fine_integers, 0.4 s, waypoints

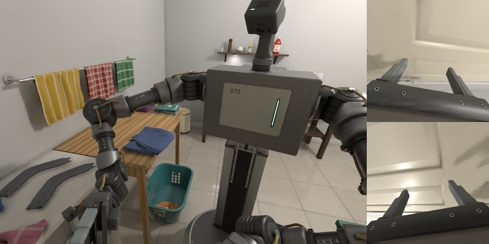R 683 -197 352, 84 53 15, 17 2 -99, 90. L 655 21 352, 94 -30 16, -17 -2 98, 90. Base. Camera 770 39 714, -82 -39 -42, -44 90 2
68290,-19667,35174,-13203,6649,-8891,9036,65460,2142,35232,12508,8387,10914,8966,0,0,0

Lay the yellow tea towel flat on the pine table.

68249,-19768,35132,-13203,6650,-8880,9036,65522,2022,35193,12513,8395,10913,8966,3113,-268,-1746
